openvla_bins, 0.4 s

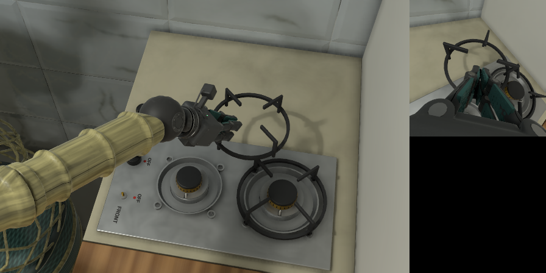R 51 -18 1231, 57 6 82, 58 67 -45, 5. Camera 1156, 0 -56 -83

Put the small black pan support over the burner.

68 166 103 128 130 129 0
